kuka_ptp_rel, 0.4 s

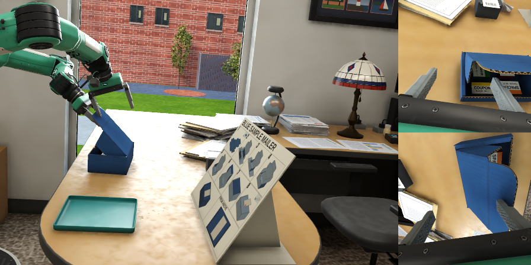R joints 109 27 -108 105 -95 60 -4, 615 -27 218, 35 21 -91, -94 12 -34, 109. L joints 73 46 -90 130 21 -74 78, 568 122 144, 78 -17 -61, -25 -97 -3, 96. Torso joints 552. Base. Camera 628 -1559 502, 19 96 -22, 98 -17 9

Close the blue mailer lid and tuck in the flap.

R: PTP_REL {A1 -0.31, A2 0.31, A3 -0.84, A4 2.70, A5 -3.43, A6 -0.86, A7 3.36}
R: GRIP(109.5)
L: PTP_REL {A1 11.53, A2 8.80, A3 -5.45, A4 -8.05, A5 34.34, A6 20.13, A7 -46.49}
